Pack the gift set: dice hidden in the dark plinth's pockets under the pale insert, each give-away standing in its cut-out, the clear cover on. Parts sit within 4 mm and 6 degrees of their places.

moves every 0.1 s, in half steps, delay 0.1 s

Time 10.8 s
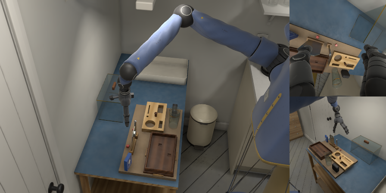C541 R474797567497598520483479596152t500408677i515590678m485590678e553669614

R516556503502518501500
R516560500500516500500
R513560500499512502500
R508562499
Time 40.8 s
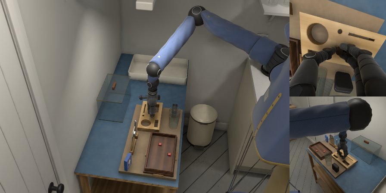C541 R514839607500600500495500600007t500485677i515514678m485514678e581695669

Rt500501500i500499500m500499500
Rt500506496i500495497m500495497
Rt500513493i500490495m500490495
Rt500518492i500486494m500486494
Rm500488495
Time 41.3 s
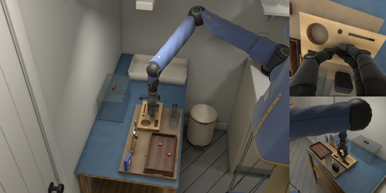C541 R514839607500600500495500600001t500487676i515511677m485511677e581695669

Ri500488495
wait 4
R503492500
hold
hold
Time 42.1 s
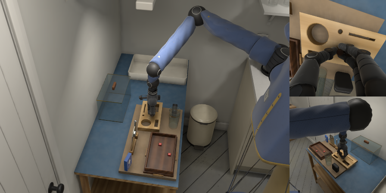C541 R514839607500600500495500600000t500489676i515510677m485510677e581695669

hold
R503472497
R503444497
R501412496
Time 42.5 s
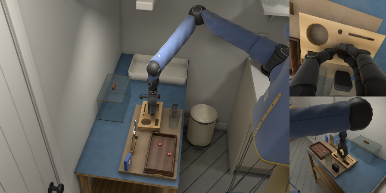C541 R514836607500600500495500600000t500490675i515511678m485510677e582694670

R502390494
R502380486e517440502
R505384475e512440495
R508392460e505446488
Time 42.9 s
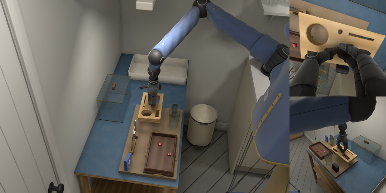C541 R514817606499600500495500600000t500490675i515511678m485510677e587683672

R512400439e495448478
R516416419e482456466
R520436403e470466456
R522460395e461478451
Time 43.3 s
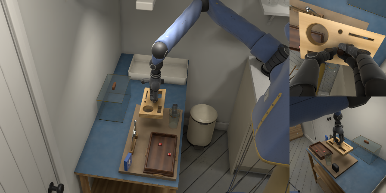C541 R517797594499600500495500600000t500490675i515511678m485510677e586671668

R523478390500502500500e456488447
R524494389e452498443
R527500386e447504433
R527506389e448508434
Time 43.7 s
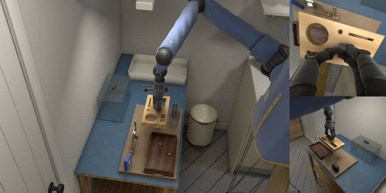C541 R522793569499600500496500600000t500490675i515511678m485510677e577667656

R525508387e449510433
R524512389e447514426
R523518393e450518426
R524540402500502500500e449534427
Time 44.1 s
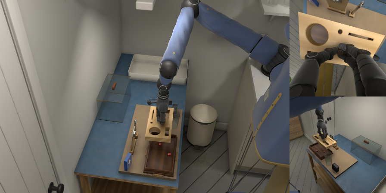C541 R527796545500600500496500600000t500490675i515511678m485510677e565669640

R521564418e452550436
R514582444e461562453
R508588470e471566470
R505576488e480558483
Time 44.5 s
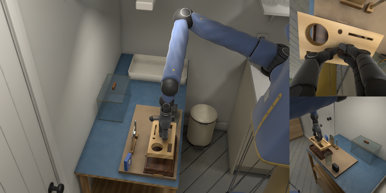C541 R530811530500600501497499600000t500490675i515511678m485510677e555678625

R504554495e490542497
R503524500
hold
hold
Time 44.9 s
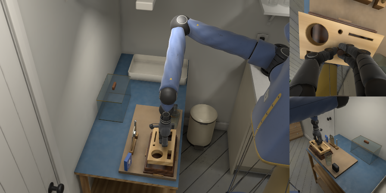C541 R530822529500600500497500600000t500490675i515511678m485510677e552687622

hold
hold
hold
R501496498
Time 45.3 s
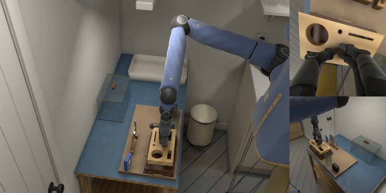C541 R530822529500600500497500600000t500490675i515511678m485510677e552687623

R501498498
hold
hold
hold
R503496497502500501500
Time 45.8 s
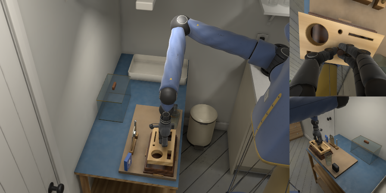C541 R530822529500600500497500600000t500490675i515511678m485510677e552687623

R501502496503500503500
R501506496
R501506496506500502500
R501506496
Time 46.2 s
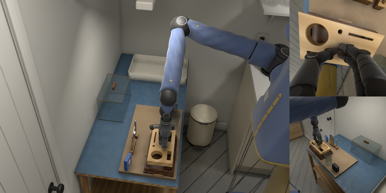C541 R530824529499600501497499600000t500490675i515511678m485510677e551688621

R501506496506500502500
R503506497
R504506495503502503500
R501506496503502503500
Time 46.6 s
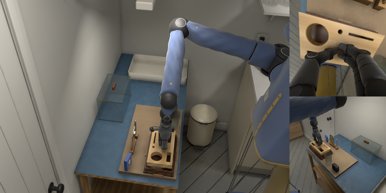C541 R530826529498600504497496600000t500490675i515511678m485510677e550689618

R501506496504500501500
R500506497
R501506498
R501506498502500501500
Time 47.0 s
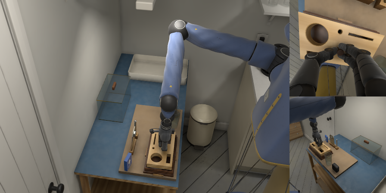C541 R530829528497600506497494600000t500490675i515511678m485510677e549690616

R503506497
R501506496502500501500
R503506497
R503506497
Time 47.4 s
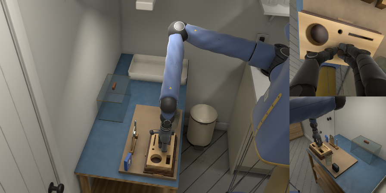C541 R529831528497600506498494600000t500490675i515511678m485510677e548692615

R503506497
R501506498
R501506498
R503506497
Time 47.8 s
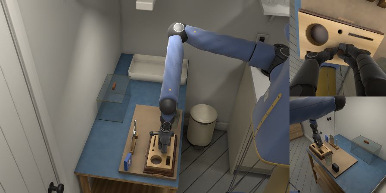C541 R530834528497600506497494600000t500490675i515511678m485510677e548694614

R503506497
R501502498
hold
hold
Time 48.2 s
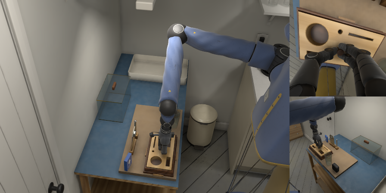C541 R530836528497600506497494600000t500490675i515511678m485510677e548695614

hold
R501498498500500500500t500510495i500491496m500492497
R503498500498500499500t500499498i500501498m500502499
R503496500t500489501i500509500m500510501
R501494498497500500500t500488501i500511500m500512501
R501492498496500499500t500489502i500510502m500511502
